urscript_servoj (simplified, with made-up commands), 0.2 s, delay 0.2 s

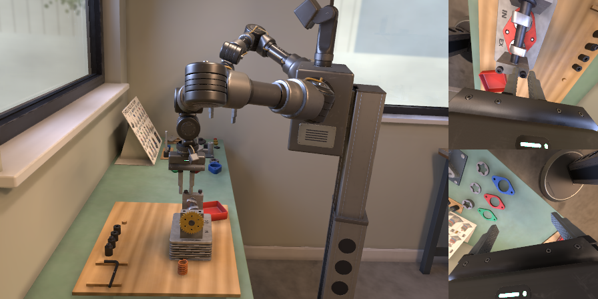R joints 120 32 -113 124 -71 17 -67, 446 -218 1146, 0 0 -100, -92 39 0, 110. L joints 107 50 -120 124 -70 0 88, 429 338 1032, 0 0 -100, 95 31 0, 21. Torso joints 850. Base. Camera 88 1431 1533, 19 -93 -30, -97 -22 6
right: servoj([2.0914, 0.5606, -1.9717, 2.1569, -1.2365, 0.3003, -1.1767])
right: rq_move(0)
left: servoj([1.8631, 0.8738, -2.0878, 2.1562, -1.2286, -0.0048, 1.5441])
left: rq_move(207)
set_torso([0.850])
set_base([0.000, 0.000, 0.0000])

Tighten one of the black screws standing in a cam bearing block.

right: servoj([2.0924, 0.5613, -1.9715, 2.1566, -1.2369, 0.3015, -1.1776])
left: servoj([1.8553, 0.8785, -2.0713, 2.1599, -1.2376, -0.0069, 2.3265])
left: rq_move(255)
set_base([0.000, 0.000, -0.0003])
